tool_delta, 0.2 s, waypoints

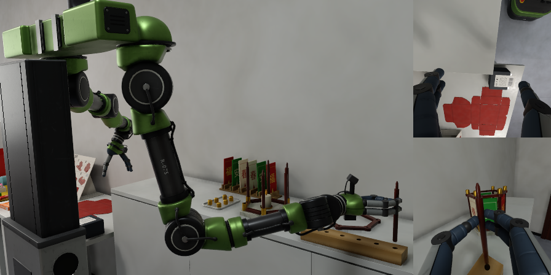R 502 346 1033, 100 0 -9, -9 0 -100, 6, tips 0 -13 145, 12 10 147, -12 11 146. L -463 423 1909, 0 100 0, -71 0 -71, 126, tips 0 75 145, 12 -74 147, -12 -74 147. Base. Camera 509, 0 14 99, 100 3 0

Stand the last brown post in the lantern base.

R512500499500500500494t500515493i500487494m500488495 L500500500
